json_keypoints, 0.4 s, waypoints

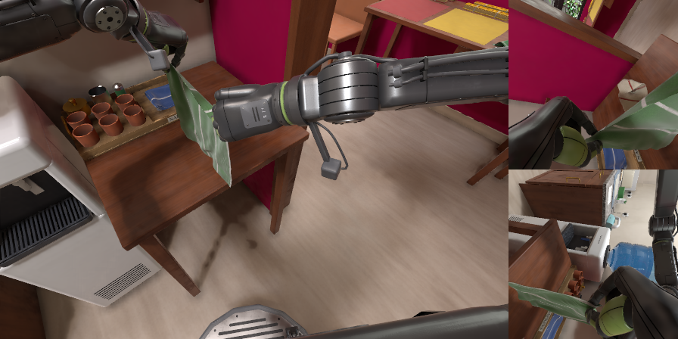R 440 -10 244, 78 25 -57, -31 95 0, 0, tips 13 41 123, 17 52 124, 7 45 63, -11 43 56, -22 42 51. L 628 104 257, 40 24 -88, -64 77 -8, 0, tips 14 -39 124, 17 -52 124, 6 -45 63, -10 -43 56, -22 -41 51. Base. Head -8 52. Camera 97 -11 536, 61 -9 -79, -14 -99 0
{"right": {"points": [345.8, -40.2, 312.1, 443.0, -19.2, 244.2, 436.8, -0.2, 244.2], "thumb": [13.3, 41.1, 122.7], "index": [17.3, 51.7, 124.5], "middle": [6.5, 45.1, 62.8], "ring": [-10.5, 42.6, 55.8], "little": [-22.0, 41.6, 50.9]}, "left": {"points": [580.3, 75.1, 363.1, 621.8, 111.9, 256.2, 634.6, 96.6, 257.8], "thumb": [14.0, -39.0, 123.8], "index": [17.3, -52.2, 124.4], "middle": [6.3, -44.9, 62.8], "ring": [-10.1, -43.4, 55.8], "little": [-21.8, -41.5, 51.1]}, "base": [0.0, 0.0, 0.000], "head": [-0.140, 0.908]}

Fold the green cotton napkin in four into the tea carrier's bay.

{"right": {"points": [331.9, -15.9, 283.3, 429.9, 3.6, 216.1, 423.6, 22.6, 215.4], "thumb": [16.6, 49.3, 120.2], "index": [18.9, 41.3, 119.8], "middle": [6.5, 45.1, 62.7], "ring": [-10.8, 42.8, 55.6], "little": [-21.3, 40.8, 51.5]}, "left": {"points": [565.6, 100.9, 335.3, 608.7, 134.6, 228.0, 621.4, 119.4, 230.2], "thumb": [16.1, -50.0, 119.8], "index": [18.9, -41.9, 120.0], "middle": [6.3, -44.6, 63.4], "ring": [-10.0, -43.0, 55.9], "little": [-21.1, -40.6, 51.8]}, "base": [0.0, -0.1, 0.000], "head": [-0.142, 0.907]}
